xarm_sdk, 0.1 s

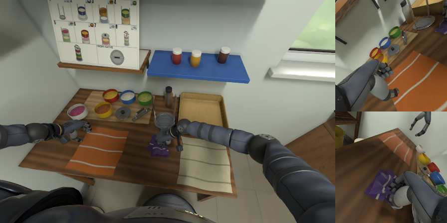R 438 78 21, 0 -2 -100, -6 100 -2, 8, tips 15 36 125, 22 58 127, 4 60 126, -13 59 123, -30 61 111. L 385 487 132, 0 0 -100, -98 20 0, 42, tips 15 -18 124, 21 -75 125, 4 -76 126, -12 -76 122, -27 -78 110. Base. Head 8 52. Camera 125 11 751, 61 9 -79, 14 -99 0
right.set_servo_cartesian([437.5, 78.0, 21.0, -179.0, -0.3, -176.5])
right.set_gripper_position(74)
right.move_thumb(15.1, 35.6, 124.6)
right.move_index(21.6, 58.0, 127.2)
right.move_middle(3.6, 59.9, 126.2)
right.move_ring(-13.3, 58.8, 122.8)
right.move_little(-30.1, 60.5, 111.2)
left.set_servo_cartesian([385.5, 486.9, 132.1, 180.0, 0.1, -101.6])
left.set_gripper_position(372)
left.move_thumb(14.8, -18.3, 124.5)
left.move_index(21.0, -75.0, 125.4)
left.move_middle(3.8, -75.6, 125.6)
left.move_ring(-12.5, -75.9, 121.8)
left.move_little(-27.4, -77.9, 109.7)
base.move(0.0, 0.0, 0.0)
head.move(8.0, 52.0)

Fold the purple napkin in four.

right.set_servo_cartesian([437.6, 79.0, 21.0, -179.2, -0.3, -176.6])
right.set_gripper_position(461)
right.move_thumb(15.1, 12.8, 123.8)
right.move_index(20.6, 82.7, 124.1)
right.move_middle(4.1, 79.0, 124.8)
right.move_ring(-12.8, 79.6, 121.8)
right.move_little(-27.8, 80.9, 109.9)
left.set_servo_cartesian([385.5, 486.8, 132.2, 180.0, 0.1, -101.6])
left.set_gripper_position(373)
left.move_thumb(14.9, -18.1, 124.6)
left.move_index(21.0, -75.1, 125.4)
left.move_middle(3.8, -75.6, 125.5)
left.move_ring(-12.5, -76.1, 121.8)
left.move_little(-27.3, -78.1, 109.7)
head.move(8.2, 52.0)
